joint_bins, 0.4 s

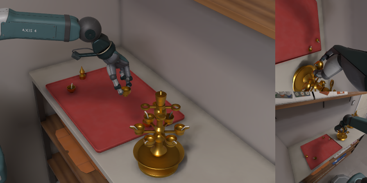R joints 21 4 96 47 -56, 536 -201 223, -3 -52 -85, 89 37 -26, 18, tips 15 24 124, 15 69 125, 6 45 64. Torso joints 491. Base. Camera -29 -1129 930, 46 70 -55, 83 -55 0

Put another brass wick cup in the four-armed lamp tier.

155 149 80 154 125 8 128 128 128 128 128 128 128 128 128 128 128 128 128
